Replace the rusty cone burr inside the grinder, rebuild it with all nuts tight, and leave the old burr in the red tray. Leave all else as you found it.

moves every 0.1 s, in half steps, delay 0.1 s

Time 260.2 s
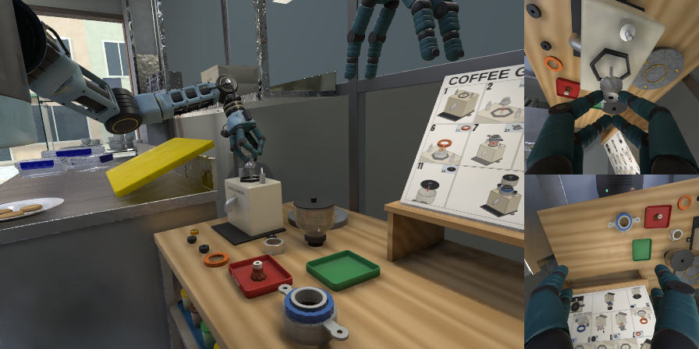C511 R543485347500600500463500593112t519434631i519566631m481566631r481434631e508453283 L491526461533588467570500572017t518515631i519483632m481493628r481507629e408490439

hold
hold
L499518496
L499538496
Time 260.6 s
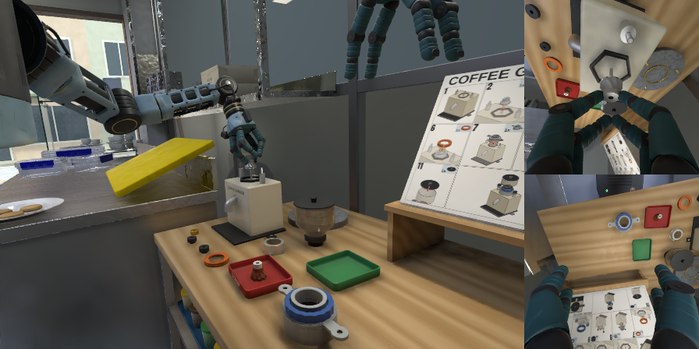C511 R543485347500600500463500593112t519434631i519566631m481566631r481434631e508453283 L491526461534588468570500572017t518515631i519483632m481493628r481507629e408490439

L499550496
L499546496500500498500
L497530496
hold
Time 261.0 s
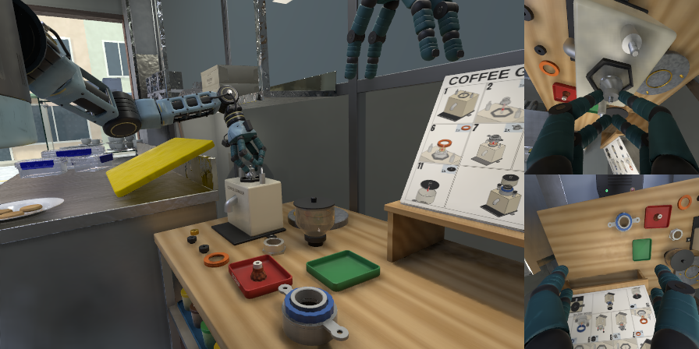C511 R543485347500600500463500593112t519434631i519566631m481566631r481434631e508453283 L491535460534588467570500572017t518515631i519483632m481493628r481507629e407493438

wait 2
Lt500495498i500509497
Lt500498499i500503499m500501500r500499500
Lt500501500i500499500m500499500r500501500
Lt500503500i500497500m500497500r500503500
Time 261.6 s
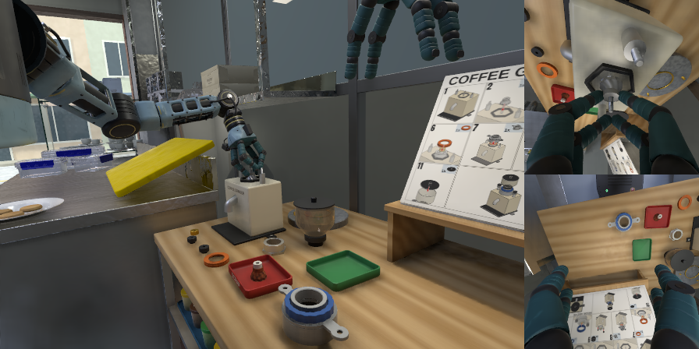C511 R543485347500600500463500593112t519434631i519566631m481566631r481434631e508453283 L491535460534588467570500572019t518517631i519481632m481492628r481508629e407493438

Lt500505500i500495500m500494500r500506500
Lt500508500i500493500m500488502r500512502
Lt500505500i500496499m500488502r500512502
Lt500502500i500499499m500490502r500510502
L497496496
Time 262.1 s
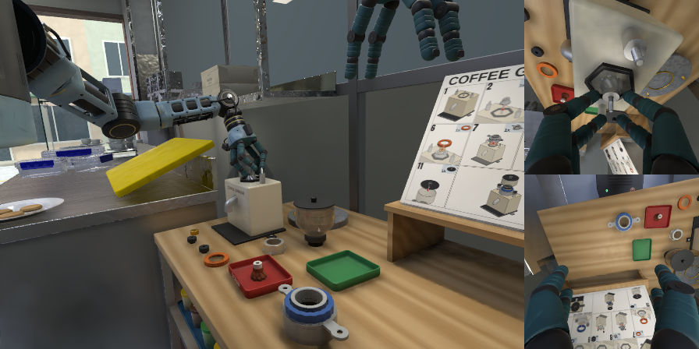C511 R543485347500600500463500593112t519434631i519566631m481566631r481434631e508453283 L491535460534588467570500572031t518524631i519476631m481481630r481520630e407493438

L497480496i500501500
L499458496
L500434498r500501500
L499422492500500502500m500499500
